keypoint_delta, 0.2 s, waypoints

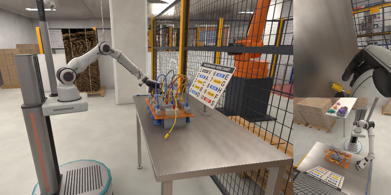R 94 457 1524, 15 76 -64, 97 -1 23, 17, tips 24 40 155, 24 94 157, 9 61 105, -14 57 94, -31 56 84. Base. Camera 1368, 0 28 96, 100 1 0

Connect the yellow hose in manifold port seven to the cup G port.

R503510491496501500504501503i501501500m500500500r500500500l501500500 B500500500
